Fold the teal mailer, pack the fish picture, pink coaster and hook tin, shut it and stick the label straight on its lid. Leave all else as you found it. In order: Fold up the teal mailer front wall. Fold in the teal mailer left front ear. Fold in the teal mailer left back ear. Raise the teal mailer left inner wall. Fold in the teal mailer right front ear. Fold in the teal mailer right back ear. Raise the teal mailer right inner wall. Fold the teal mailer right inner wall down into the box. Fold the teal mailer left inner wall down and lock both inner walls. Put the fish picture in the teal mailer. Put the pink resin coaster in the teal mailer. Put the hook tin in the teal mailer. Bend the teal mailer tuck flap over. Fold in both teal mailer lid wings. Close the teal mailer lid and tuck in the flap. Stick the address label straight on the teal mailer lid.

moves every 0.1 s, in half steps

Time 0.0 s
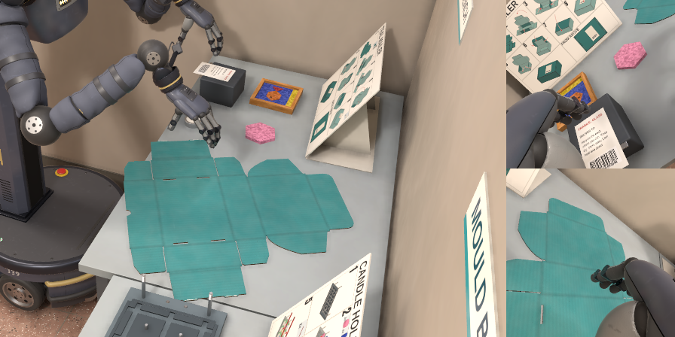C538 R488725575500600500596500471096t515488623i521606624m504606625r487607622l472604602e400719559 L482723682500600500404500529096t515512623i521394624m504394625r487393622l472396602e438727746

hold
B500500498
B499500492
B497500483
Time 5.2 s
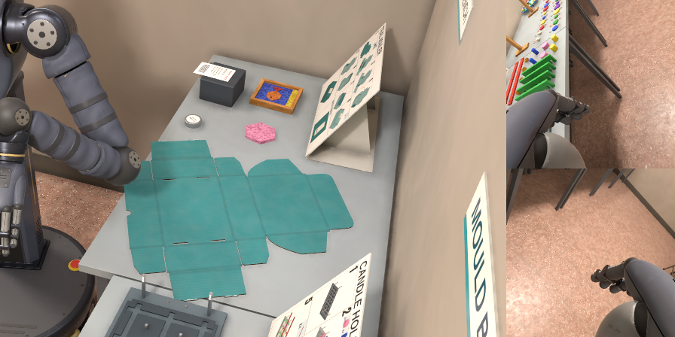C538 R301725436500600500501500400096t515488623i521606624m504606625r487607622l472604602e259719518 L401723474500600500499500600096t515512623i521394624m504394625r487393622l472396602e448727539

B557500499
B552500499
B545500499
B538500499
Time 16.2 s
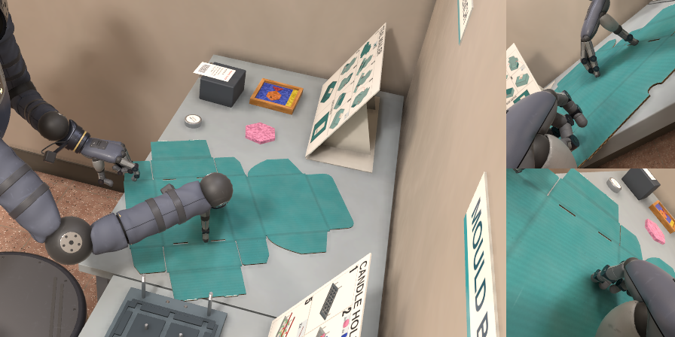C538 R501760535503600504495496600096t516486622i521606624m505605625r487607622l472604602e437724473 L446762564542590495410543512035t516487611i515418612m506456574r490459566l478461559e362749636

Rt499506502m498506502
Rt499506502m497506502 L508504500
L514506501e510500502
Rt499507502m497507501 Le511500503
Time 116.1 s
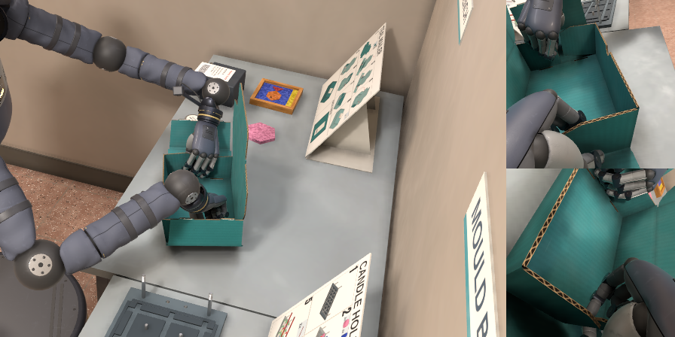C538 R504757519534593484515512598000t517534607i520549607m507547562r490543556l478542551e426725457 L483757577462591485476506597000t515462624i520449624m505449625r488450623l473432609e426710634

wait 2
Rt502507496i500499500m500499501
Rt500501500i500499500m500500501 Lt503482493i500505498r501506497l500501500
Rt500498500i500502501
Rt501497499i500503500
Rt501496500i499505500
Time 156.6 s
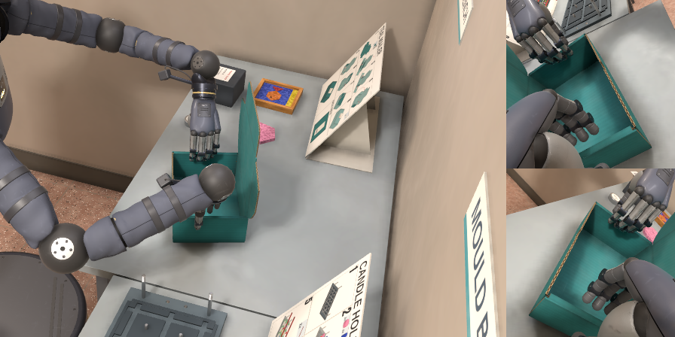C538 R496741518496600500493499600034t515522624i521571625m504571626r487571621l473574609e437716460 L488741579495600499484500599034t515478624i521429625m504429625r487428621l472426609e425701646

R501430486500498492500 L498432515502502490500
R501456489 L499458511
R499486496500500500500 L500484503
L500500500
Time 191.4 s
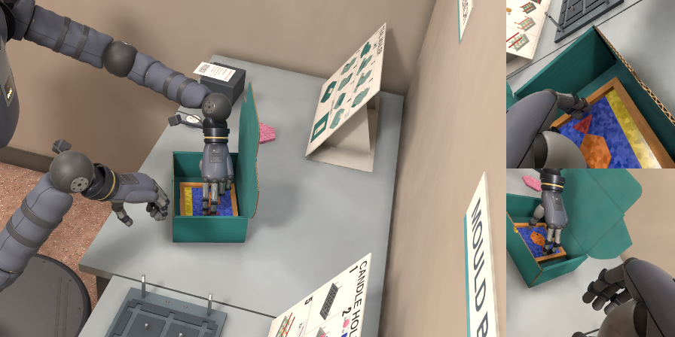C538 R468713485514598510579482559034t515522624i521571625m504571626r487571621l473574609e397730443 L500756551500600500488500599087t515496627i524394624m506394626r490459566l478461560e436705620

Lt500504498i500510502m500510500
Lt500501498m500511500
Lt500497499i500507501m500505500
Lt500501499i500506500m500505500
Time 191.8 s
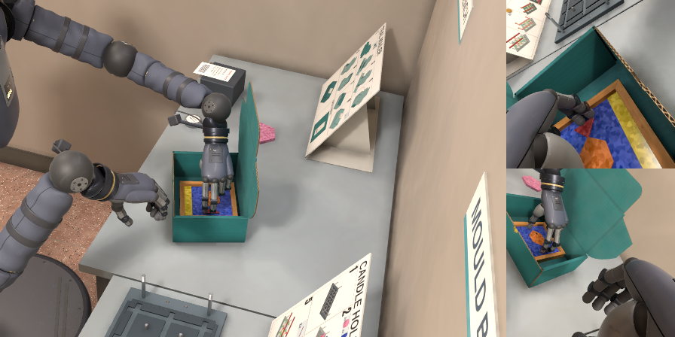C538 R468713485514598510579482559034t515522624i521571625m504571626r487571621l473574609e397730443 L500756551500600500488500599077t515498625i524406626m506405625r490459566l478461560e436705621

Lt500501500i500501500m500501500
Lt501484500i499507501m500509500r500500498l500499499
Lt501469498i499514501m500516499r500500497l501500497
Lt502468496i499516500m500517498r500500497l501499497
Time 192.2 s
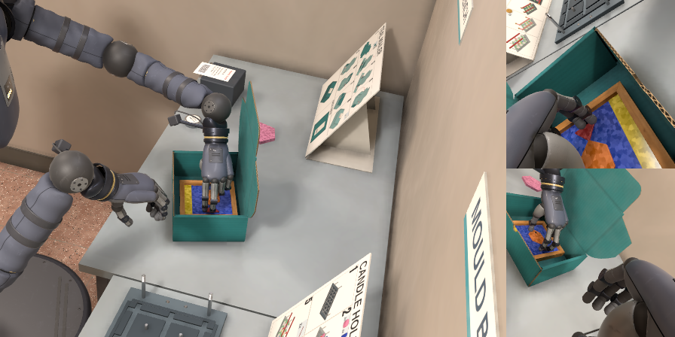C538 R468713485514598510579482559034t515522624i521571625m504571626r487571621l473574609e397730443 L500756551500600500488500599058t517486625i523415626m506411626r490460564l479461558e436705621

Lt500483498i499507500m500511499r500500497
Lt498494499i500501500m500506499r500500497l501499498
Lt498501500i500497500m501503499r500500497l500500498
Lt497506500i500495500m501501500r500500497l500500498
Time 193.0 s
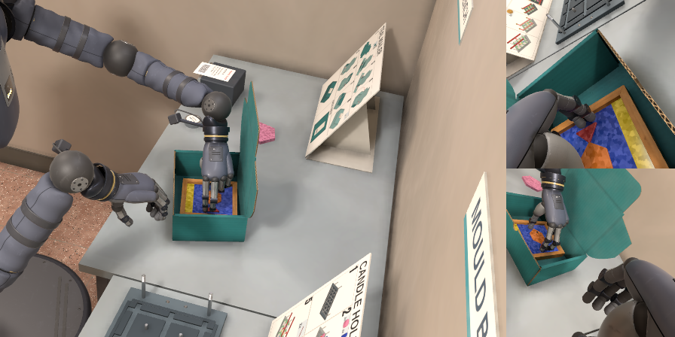C538 R468713485514598510579482559034t515522624i521571625m504571626r487571621l473574609e397730443 L500754551500600500488500599072t515495625i523407626m506408625r490459558l479460553e436704621

L500428500t500518498i501487498m500486500r500500504l500501505
L499414501t500515498i500490498m500487500
L496414514500494500500i500494498m500493499r500500502l501501504e508460533
L491420535500484500500r500500502
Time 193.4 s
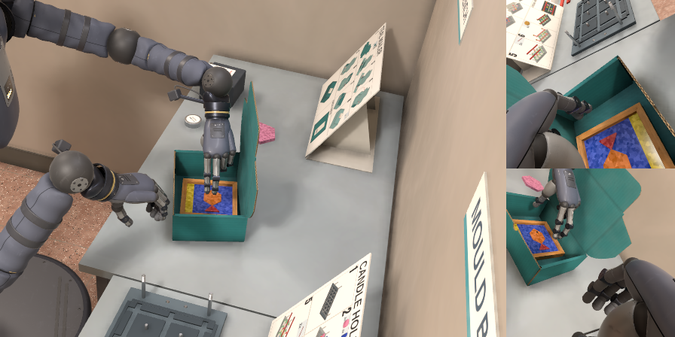C538 R468714484514598511579482559034t515522624i521571625m504571626r487571621l473574609e397730443 L499737553501600500485500599096t515512623i524396625m506394625r490460563l479461559e438697625

L482446564500468500500r500500502
L475476592500456500500r500500502
L471496606499448501500r500500502
L471500609499446501500
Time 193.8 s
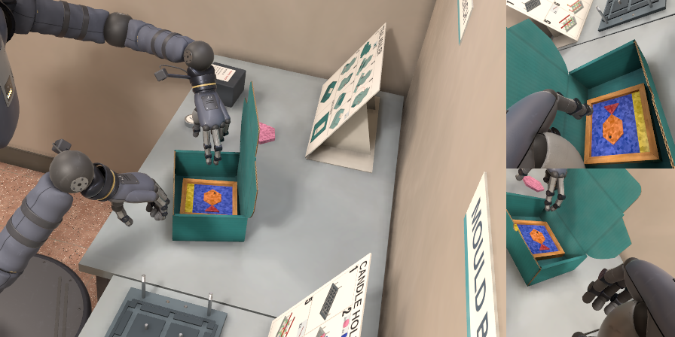C538 R468713485514598510579482559034t515522624i521571625m504571626r487571621l473574609e397730442 L494731572501600500454501589096t515512623i523399626m506394625r490460565l479461559e430697646

L470502607500446500500
L470502607500446500500e431496591
L472500607500446500500
L474500609499446501500
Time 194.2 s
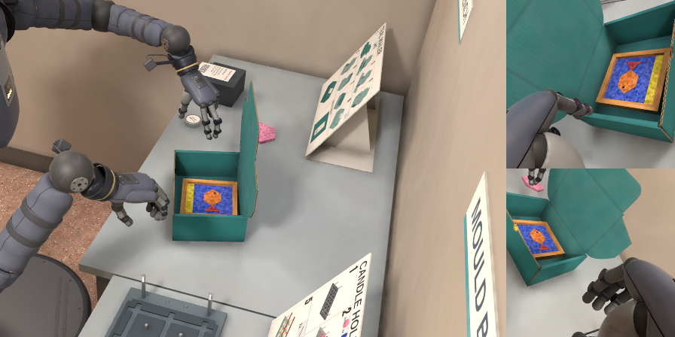C538 R468713485514598510579482559034t515522624i521571625m504571626r487571621l473574609e397730443 L488732595502600500423501564096t515512623i523399626m506394625r490460566l479461559e416697666

L497502605499444501500
L527500596500442500500
L561500577500446500500
L587500556500452500500
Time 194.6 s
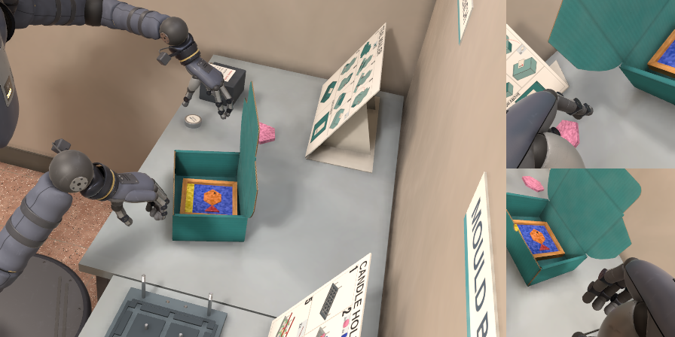C538 R468713485514598510579482559034t515522624i521571625m504571626r487571621l473574609e397730443 L496732614502600499404502528096t515512623i523399626m506394625r490460566l479461559e408697672

L604500542500458500500
L608502538501462499500
L604510542501470499500e555488448
L599520548501480499500e551486449
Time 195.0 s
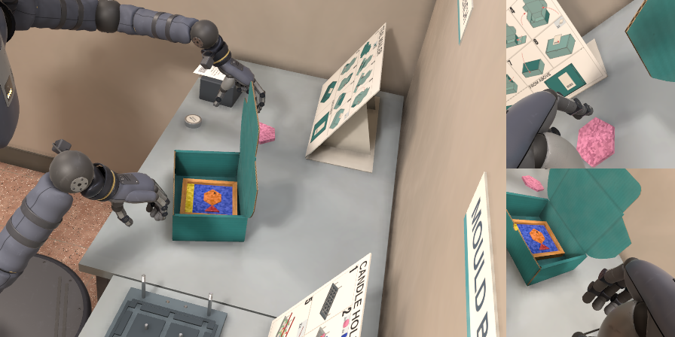C538 R468713485514598510579482559034t515522624i521571625m504571626r487571621l473574609e397730443 L518733624501600500400501503096t515512623i523399626m506394625r490460566l479461559e420696662

L595528555501490499500
L589534558
L563526541
L527512516500500497500
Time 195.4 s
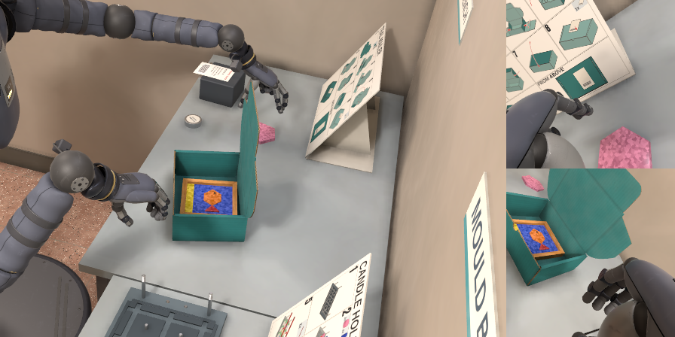C538 R468714485514598510579483559034t515522624i521571625m504571626r487571621l473574609e397730442 L533739634501600500400501500096t515512623i523399626m506394625r490460566l479461559e429693651

hold
hold
hold
hold
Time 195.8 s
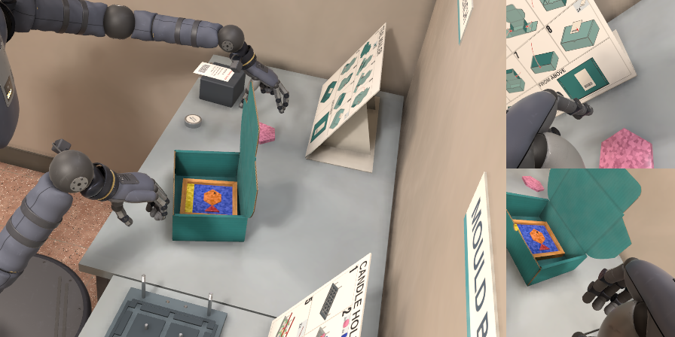C538 R468713485514598510579482559034t515522624i521571625m504571626r487571621l473574609e397730442 L533739634502600500400502500096t515512623i523399626m506394625r490460566l479461559e429694650

hold
hold
hold
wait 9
L500530500
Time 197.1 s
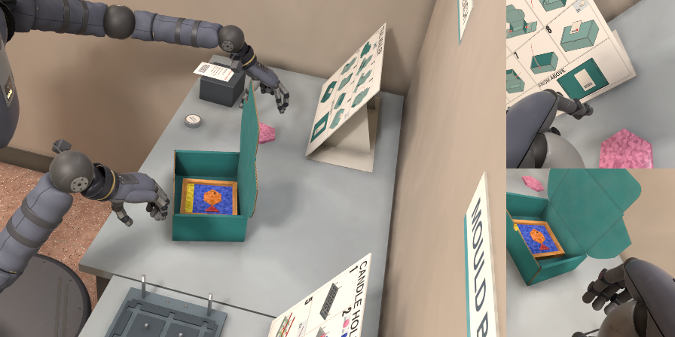C538 R468713485514598510579482559034t515522624i521571625m504571626r487571621l473574609e397730442 L533739633502600500400502500096t515512623i523399626m506394625r490460566l479461559e429694650

L501560501500498500500
L501572501
L501562501
L500550500
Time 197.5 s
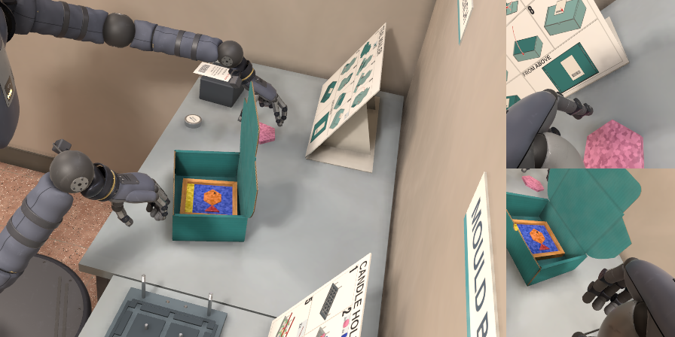C538 R468713485514598510579483559034t515522624i521571625m504571626r487571621l473574609e397730442 L533752634502600500400502499096t515512623i523399626m506394625r490460566l479461559e429699647

L500538500
L500532500
L500528500
L499518501
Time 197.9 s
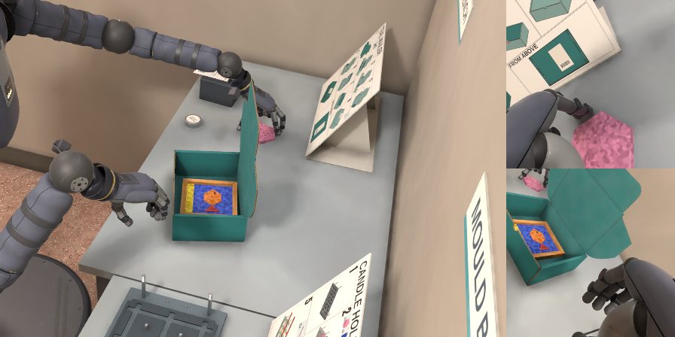C538 R468713485514598510579482559034t515522624i521571625m504571626r487571621l473574609e397730442 L533760634502600500400502499096t515512623i523399626m506394625r490460566l479461559e429702644

hold
hold
hold
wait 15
Lt500491501i500505500m500508500
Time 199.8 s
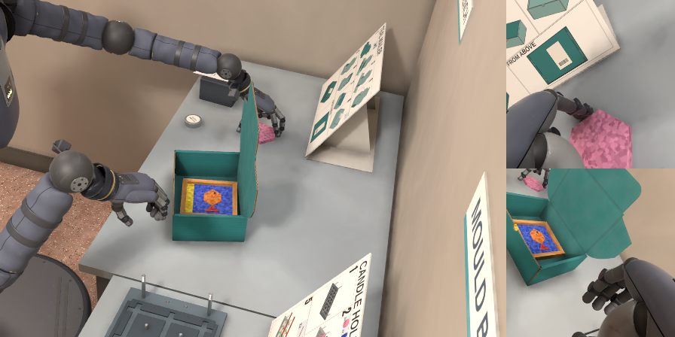C538 R468713485514598510579482559034t515522624i521571625m504571626r487571621l473574609e397730442 L533760634502600500400502499096t515512623i523399626m506394625r490460566l479461559e429702644

Li500509500m500512500
Lt500492501i500504500m500512500
Lt500494500i500492498m500505500
Lt500495501i500495499
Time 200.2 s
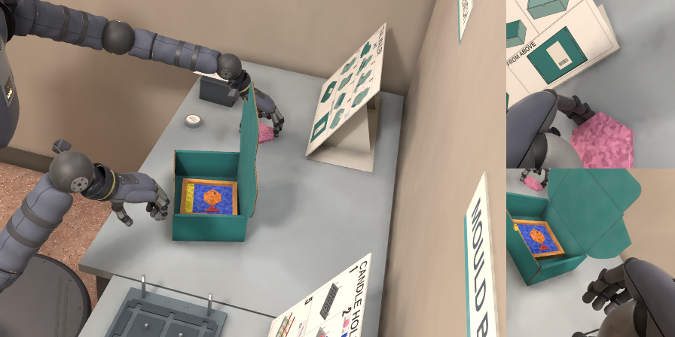C538 R468713485514598510579482559034t515522624i521571625m504571626r487571621l473574609e397730442 L533760634502600500400502499085t515503624i523402626m506405625r490460566l479461559e429702644

Lt500487501i500503500m500505500r500500498l500499498
Lt500480501i500510502m500510500r500500497l500500497
Lt500478501i500509502m500512500r500500497l501500497
Lt500478500i500509501m500515499r500500497l501499497
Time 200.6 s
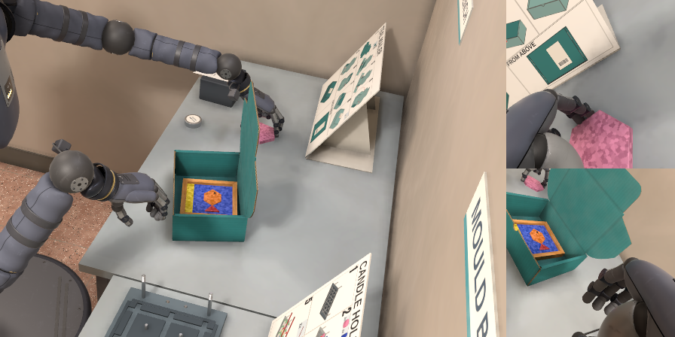C538 R468713485514598510579482559034t515522624i521571625m504571626r487571621l473574609e397730442 L533760634502600500400502499081t516500625i524404627m506404625r490460563l479461557e429702644

Lr500500497l501499498
Lr500500497l500500498
Li499508501r500500497l500500498
hold
L500498500r500499498l500499498
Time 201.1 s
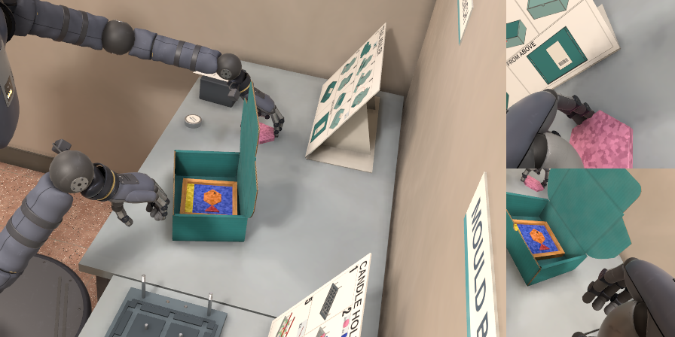C538 R468713485514598510579482559034t515522624i521571625m504571626r487571621l473574609e397730442 L533760634502600500400502499080t516500625i523405626m506405625r490460559l479460553e429702644

L500492500
L500472500
L500442500r499499499l500499499
L500418500e500464524
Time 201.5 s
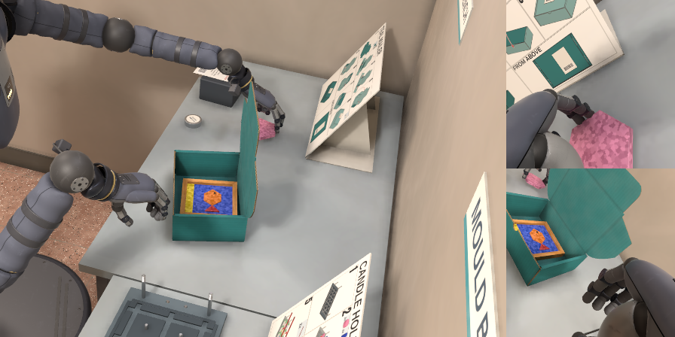C538 R468713485514598510579483559034t515522624i521571625m504571626r487571621l473574609e397730442 L533754634502600500400502499080t516500625i523405626m506405625r490459557l479459552e429700646

L499412499e504458523
L488416492r500499499
L467424478
L445442466
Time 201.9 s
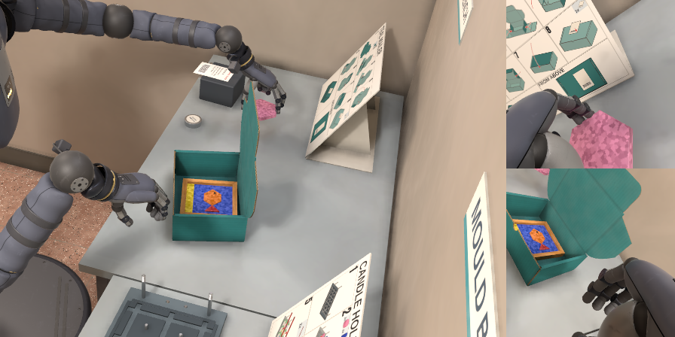C538 R468714485514598510579482559034t515522624i521571625m504571626r487571621l473574609e397730443 L530737632502600500400502499080t516500625i523405626m506405625r490458556l478458551e427694653

L425468452
L411492445499504501500
L404502449500508503500
L402502456500510503500e454510544
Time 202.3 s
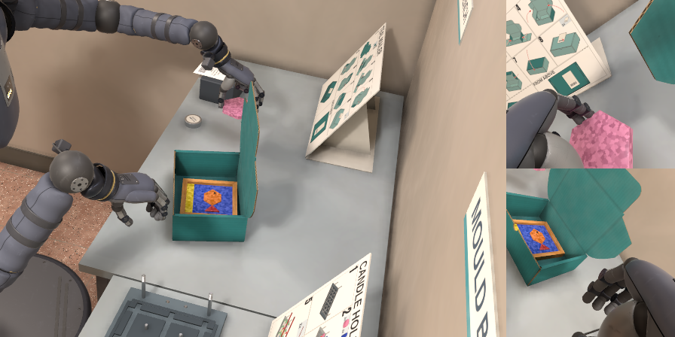C538 R468713485514598510579482559034t515522624i521571625m504571626r487571621l473574609e397730443 L513733621502600500400502502080t516500625i523405626m506405625r490457556l478458551e419696663

L398500460499512501500e452504545
L399502456499514501500
L405502448499516501500
L429500432499518501500
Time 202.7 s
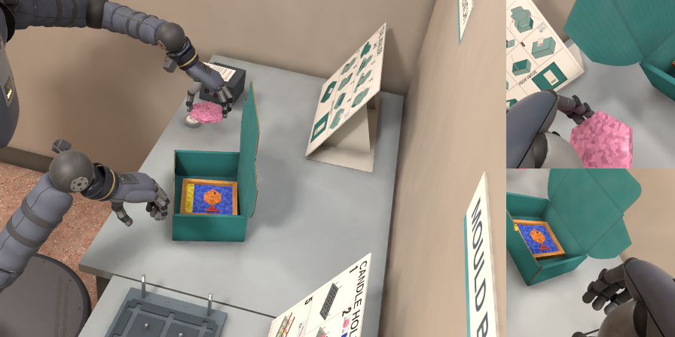C538 R468713485514598510579482559034t515522624i521571625m504571626r487571621l473574609e397730442 L492733612503600500401503511080t516500625i523405626m506405625r490457556l478458551e409698671

L464500411501520501500
L496502396501520501500
L518502391500520503500e560506438
L526500394499520501500e561500433
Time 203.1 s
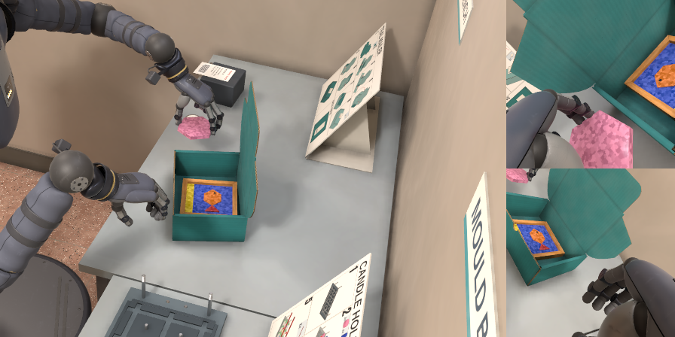C538 R468713485514598510579483559034t515522624i521571625m504571626r487571621l473574609e397730442 L489733591502600500403502525080t516500625i523405626m506405625r490457556l478458551e417700662

L529498397500518500500e558500427
L527500395500518500500e554502422
L529498394499518499500e550498421
L527500395499518499500e544496420
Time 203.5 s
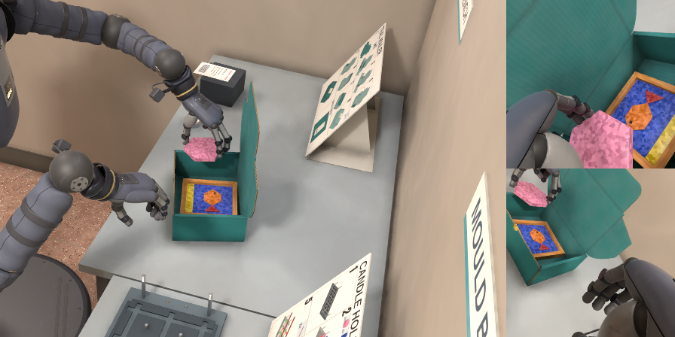C538 R468713485514598510579483559034t515522624i521571625m504571626r487571621l473574609e397730443 L495733569501600500408501538080t516500625i523405626m506405625r490457556l478458551e429700646

L527504401499516499500e539494420
L522518416500514500500
L513542446500510500500
L507560472
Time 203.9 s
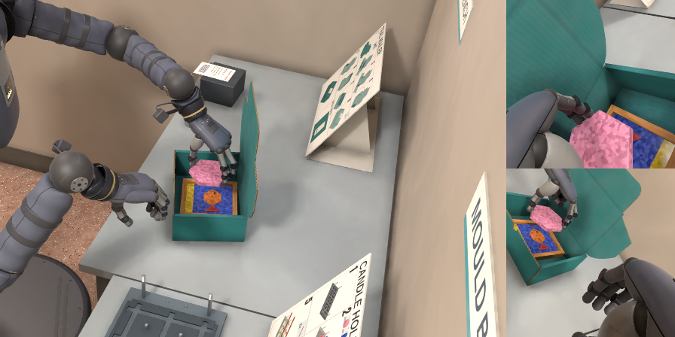C538 R468713484514598510579482559034t515522624i521571625m504571626r487571621l473574609e397730442 L500737551501600500412501548080t516500625i523405626m506405625r490457556l478458551e435700631

L503568492499502499500
L500562500
L499552501
L499542501
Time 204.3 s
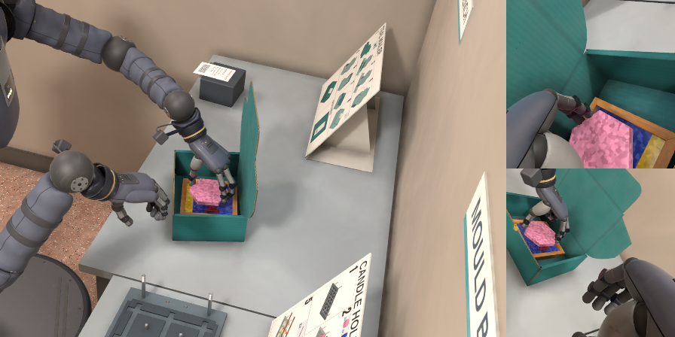C538 R468713485514598510579482559034t515522624i521571625m504571626r487571621l473574609e397730442 L500751550501600499412502548080t516500625i523405626m506405625r490457556l478458551e433707629

L499532501
L500522500
L500510500
hold
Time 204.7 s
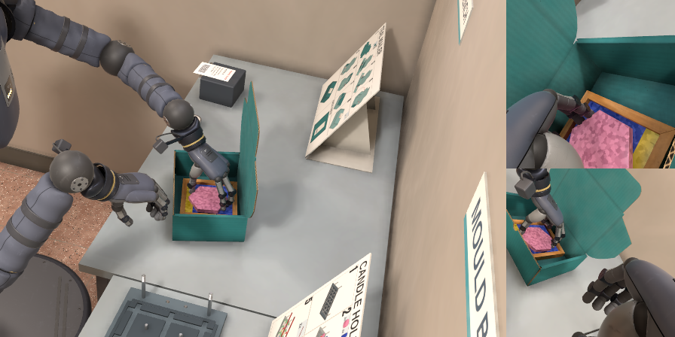C538 R468713485514598510579482559034t515522624i521571625m504571626r487571621l473574609e397730442 L500756550502600499412502548080t516500625i523405626m506405625r490457556l478458551e432709629

hold
Lt499488501i500504501m500508500
Lt500499500i500501500m500501500
Lt500501500i500499500m500499500
Lt500502500i500497500m500497500
Lt500503500i500499500m500496500
Lt500505500i500496499m500495500r500501502l500501501
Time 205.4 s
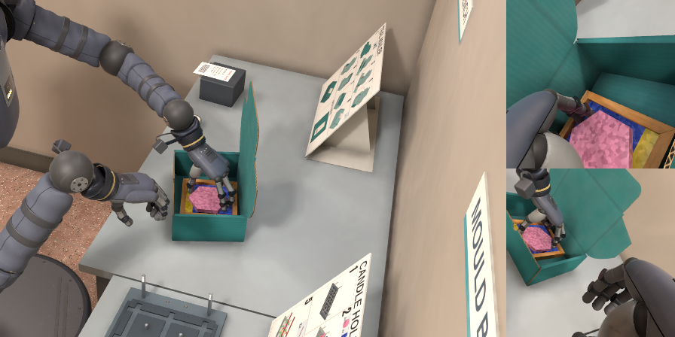C538 R468713485514598510579482559034t515522624i521571625m504571626r487571621l473574609e397730443 L500756550501600499412502548088t515504624i523402626m506401625r490458556l478459551e432709629

Lt500505500r500501504
Lr500501503l501502505
Lr500501506l501501504
Lt500502499
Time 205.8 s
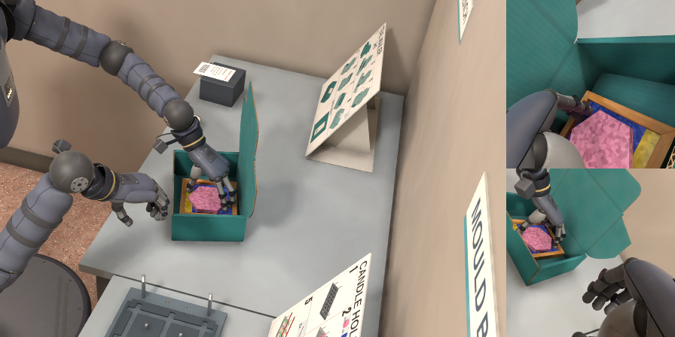C538 R468713485514598510579482559034t515522624i521571625m504571626r487571621l473574609e397730443 L500756550501600499412502548094t515508624i524398625m506398625r490459562l479461556e432709629

Lr500501505l500500502
Lr500500502
Lt500501500i500499500r500500502l500500502
hold
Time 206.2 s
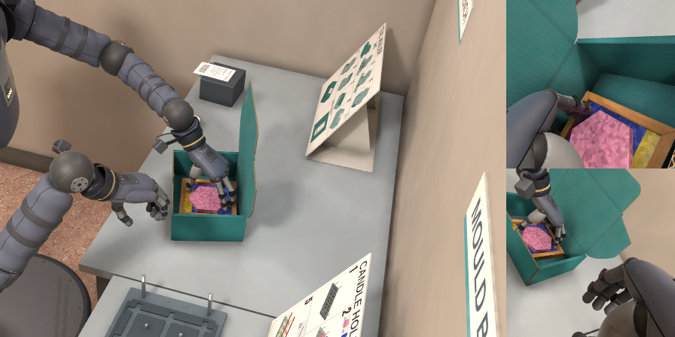C538 R468713485514598510579482559034t515522624i521571625m504571626r487571621l473574609e397730442 L500756550501600499412502548096t515509624i524397625m506398625r490460566l478461558e432709629

Ll500500502
L500490500t500491500i500508500m500508500
L500468500t500487500i500512500m500512500
L500444500t500489500i500511500m500512500
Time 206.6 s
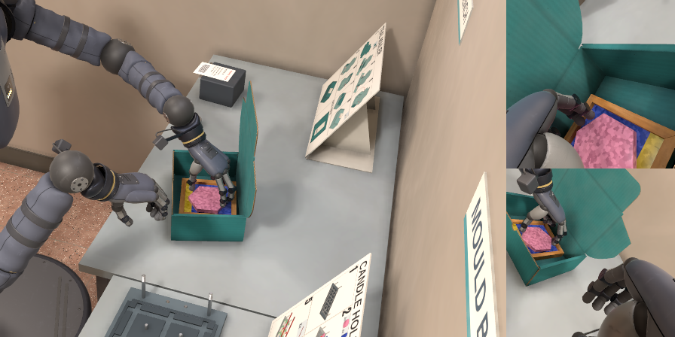C538 R468713485514598510579482559034t515522624i521571625m504571626r487571621l473574609e397730442 L500751550501600499412502548075t515498624i524408626m506408625r490460566l478461559e432708629

L500424500t500499500i500499500m500502500e515460511
L498418507500502500500t500491500i500504500m500506500r500500498l501500499
L496416520500506500500t500496500i500503500m500503500r500500499l501500500
L492434542500516500500r500500501
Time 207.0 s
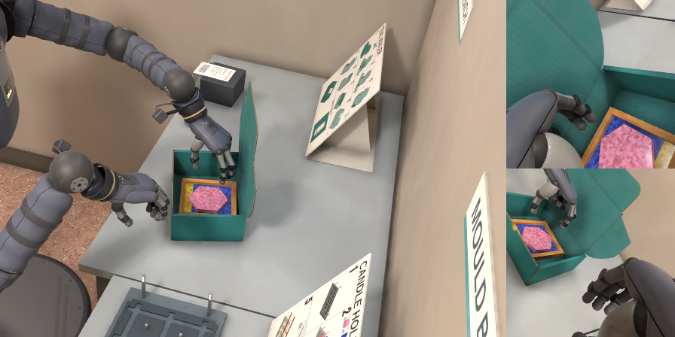C538 R468713484514598510579482559034t515522624i521571625m504571626r487571621l473574609e397730443 L500734553502600499414502551065t515492625i524412626m506413625r490460565l479461559e435700632

L486462571500528500500t500497500m500502500r500500501
L482488594500538500500t500501500i500502500m500500501
L480498604499540501500m500499500
L478502602500540503500m500499500
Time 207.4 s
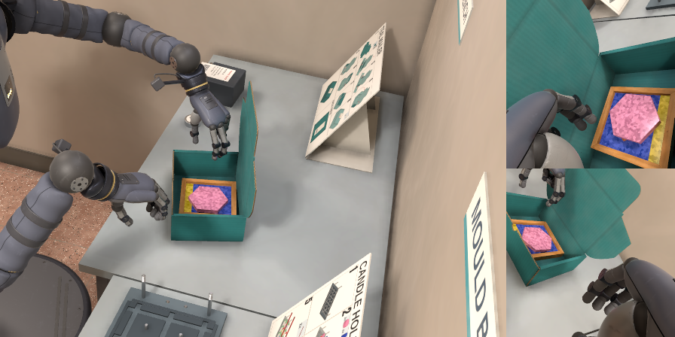C538 R468713485514598510579482559034t515522624i521571625m504571626r487571621l473574609e397730443 L496732573502600498430502572064t515493625i523413626m506413626r490460566l479461559e429698648

L480502601501542501500
L480500601500542500500
L478500602500542500500
L478500602500542500500
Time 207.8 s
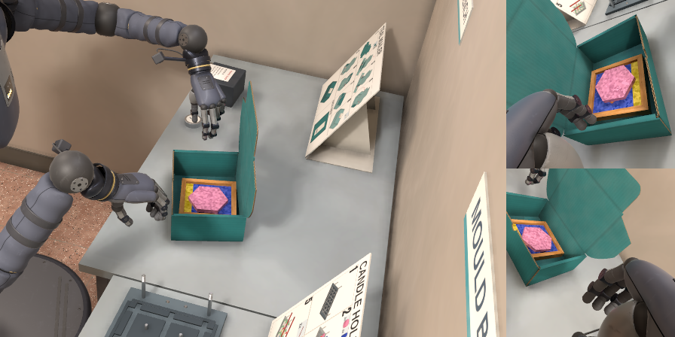C538 R468713485514598510579482559034t515522624i521571625m504571626r487571621l473574609e397730443 L491732594501600498455502589065t515493625i524413626m506413625r490460566l479461559e420698661

L478502602500542500500e471488537
L481504602501540501500
L483508601501540501500
L483514601500542500500
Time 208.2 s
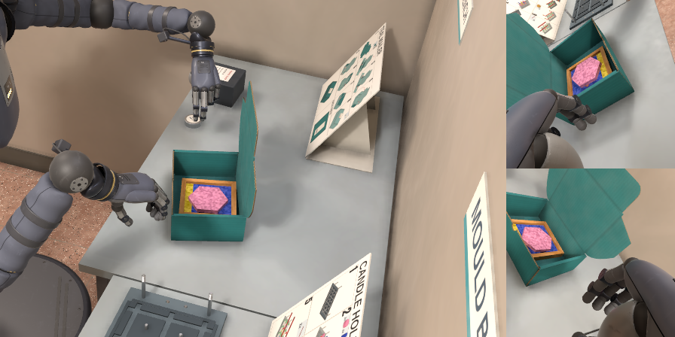C538 R468713485514598510579482559034t515522624i521571625m504571626r487571621l473574609e397730443 L487733616500600498484502599065t515493625i524413626m506413625r490460566l479461559e414696668

L483520601500542500500
L484524600501540501500
L484526597503540500500
L487522579501534499500
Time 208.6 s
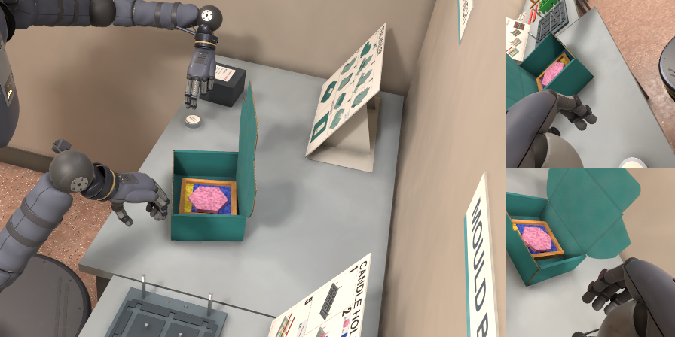C538 R468713485514598510579482559034t515522624i521571625m504571626r487571621l473574609e397730443 L483738637500600498513502599065t515493625i524413626m506413625r490460566l479461559e413695669

L493512541
hold
hold
L500500500501500501500
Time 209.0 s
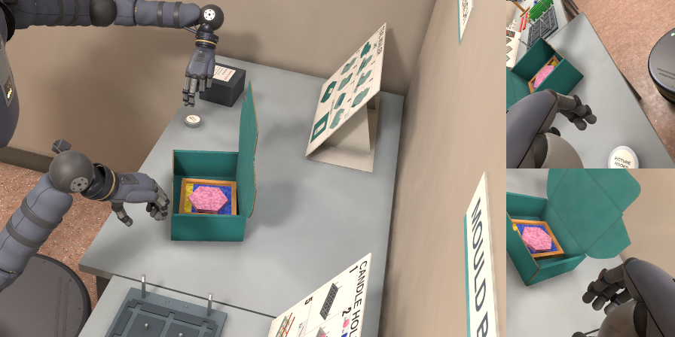C538 R468713485514598510579482559034t515522624i521571625m504571626r487571621l473574609e397730443 L483739639500600498517502599065t515493625i524413626m506413625r490460566l479461559e413695668

hold
L501514501
L504542502
L504564502e502518490
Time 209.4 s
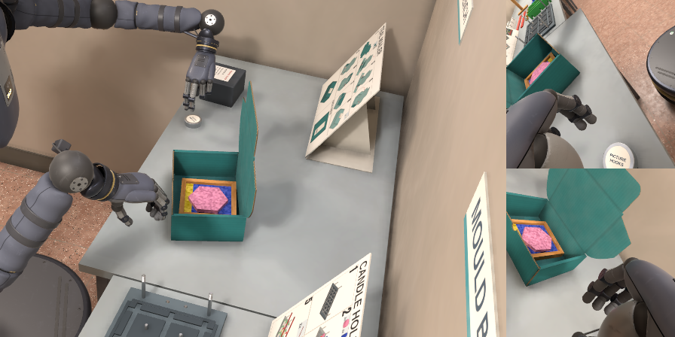C538 R468713485514598510579482559034t515522624i521571625m504571626r487571621l473574609e397730443 L483745640499600498517502599065t515493625i524413626m506413625r490460566l479461559e414696667

L504568502e503518489
L501558501
L500546500
L500534500
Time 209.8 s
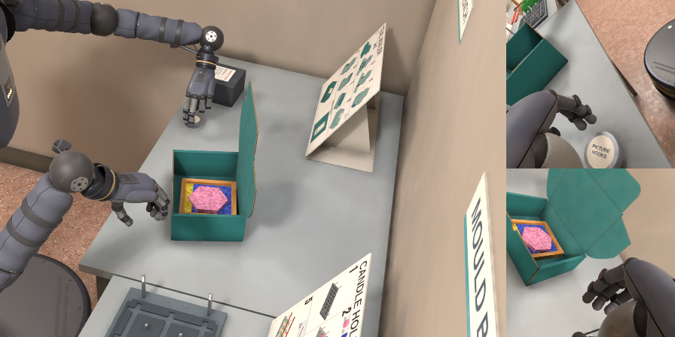C538 R468713485514598510579482559034t515522624i521571625m504571626r487571621l473574609e397730442 L484756640499600498517502599065t515493625i524413626m506413625r490460566l479461559e415700665

L500530500
L501524501
L501512501
L500502500
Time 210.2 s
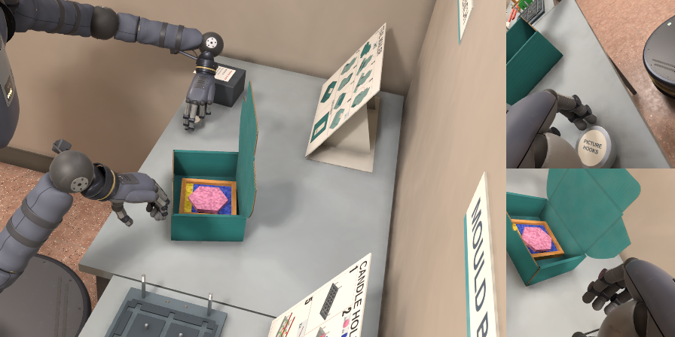C538 R468713485514598510579482559034t515522624i521571625m504571626r487571621l473574609e397730442 L484760640500600498517502599065t515493625i524413626m506413625r490460566l479461559e415702663

hold
hold
Lt500493500i500506500m500508500
Lt500489500i500511500m500512500
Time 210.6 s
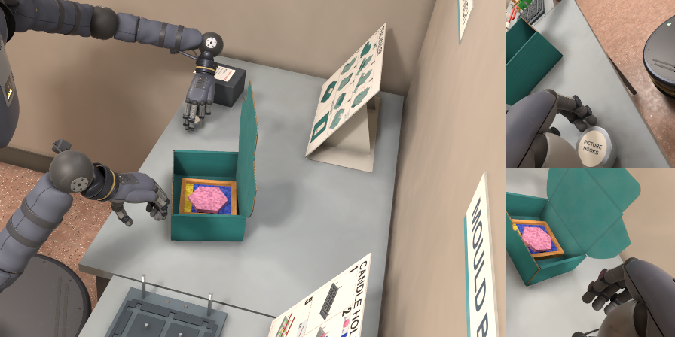C538 R468713485514598510579482559034t515522624i521571625m504571626r487571621l473574609e397730442 L484760640500600498517502599057t515489625i524417626m506417626r490460566l479461559e415702664

Lt500489500i500511500m500511500
Lt500496499i500501499m500502499
Lt501489498i500503499m500504498r500500497l500500498
Lt501481497i499507499m500508498
Lt501481497i499509499m500510498r500500497l500500497
